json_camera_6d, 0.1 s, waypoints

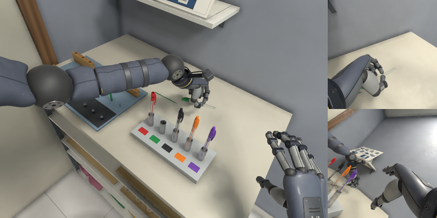R 227 112 432, -10 -37 92, 4 -93 -37, 96, tips 15 -12 123, 21 106 124, 4 106 125, -13 107 122, -28 104 102. L 141 -14 715, 24 82 53, -58 55 -59, 0, tips 18 -35 106, 19 -54 108, 7 -45 64, -10 -42 57, -22 -41 52. Base. Camera 553, 8 -68 -72
{"right": {"position": [0.227, 0.112, 0.432], "rotation": [-0.994, -0.002, -0.107, 0.042, -0.929, -0.369], "gripper": 0.096, "thumb": [0.015, -0.012, 0.123], "index": [0.021, 0.106, 0.124], "middle": [0.004, 0.106, 0.125], "ring": [-0.013, 0.107, 0.122], "little": [-0.028, 0.104, 0.102]}, "left": {"position": [0.141, -0.014, 0.715], "rotation": [0.777, 0.168, -0.607, -0.583, 0.554, -0.594], "gripper": 0.000, "thumb": [0.018, -0.035, 0.106], "index": [0.019, -0.054, 0.108], "middle": [0.007, -0.045, 0.064], "ring": [-0.010, -0.042, 0.057], "little": [-0.022, -0.041, 0.052]}, "base": [0.000, 0.000, 0.000]}

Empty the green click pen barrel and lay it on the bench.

{"right": {"position": [0.227, 0.111, 0.432], "rotation": [-0.994, -0.004, -0.109, 0.044, -0.931, -0.361], "gripper": 0.096, "thumb": [0.015, -0.012, 0.123], "index": [0.021, 0.106, 0.124], "middle": [0.004, 0.106, 0.125], "ring": [-0.013, 0.107, 0.122], "little": [-0.028, 0.104, 0.102]}, "left": {"position": [0.123, -0.072, 0.681], "rotation": [0.777, 0.167, -0.607, -0.583, 0.553, -0.595], "gripper": 0.000, "thumb": [0.019, -0.039, 0.105], "index": [0.020, -0.051, 0.106], "middle": [0.007, -0.045, 0.064], "ring": [-0.011, -0.043, 0.057], "little": [-0.021, -0.041, 0.052]}, "base": [0.000, 0.000, 0.000]}
